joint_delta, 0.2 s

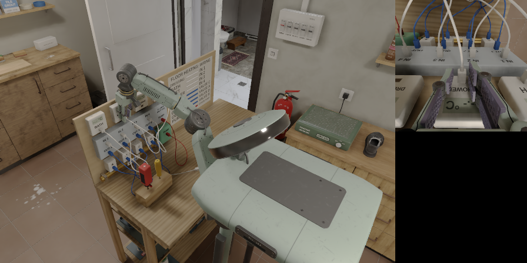R joints 41 121 -72 60 104 -106 26, 821 -47 1154, 24 1 -97, -2 100 0, 27. Torso joints 593. Base. Camera -141 588 1919, 50 -61 -62, -77 -63 1

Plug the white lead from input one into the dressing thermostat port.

R531510526523512483514500 B500500500
